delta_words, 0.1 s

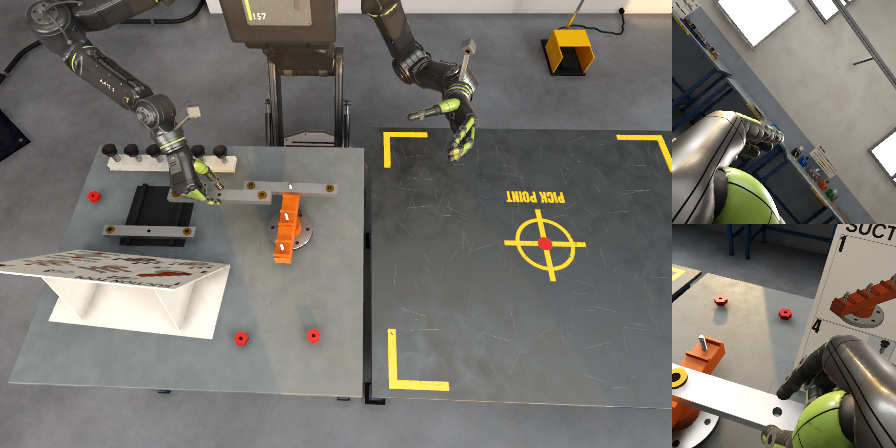R -307 803 493, 49 87 -3, -6 0 -100, 13, tips 15 28 124, 16 67 125, 7 45 63, -10 43 56, -22 42 51. L 179 624 525, -81 -13 -57, -59 17 79, 96, tips 15 12 123, 21 -106 124, 4 -106 125, -13 -107 122, -28 -104 102. Base. Camera 965, -2 89 45, 100 3 0

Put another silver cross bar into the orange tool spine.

R right 54 up 4 near 7 tipaway 0 close 13t502519494i502480493m500500500r500500500l500500500 L right 0 tipaway 0 B500500500
